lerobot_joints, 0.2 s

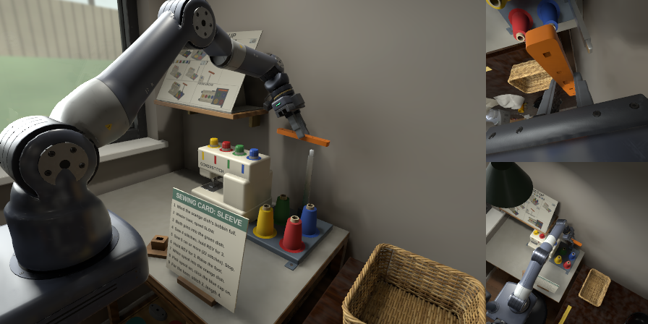R joints -1 57 42 -36 80 94, 689 -119 332, 5 -58 -82, 100 7 1, 24. Torso joints 580. Base. Camera -62 -491 520, 73 59 -33, 64 -77 4
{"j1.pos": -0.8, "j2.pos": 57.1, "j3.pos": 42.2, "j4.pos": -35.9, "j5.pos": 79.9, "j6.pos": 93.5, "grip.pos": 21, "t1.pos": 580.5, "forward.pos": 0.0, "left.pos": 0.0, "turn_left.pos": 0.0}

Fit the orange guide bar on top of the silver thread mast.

{"j1.pos": -1.1, "j2.pos": 63.8, "j3.pos": 33.3, "j4.pos": -39.9, "j5.pos": 82.7, "j6.pos": 95.6, "grip.pos": 16, "t1.pos": 580.6, "forward.pos": 0.0, "left.pos": 0.0, "turn_left.pos": 0.0}
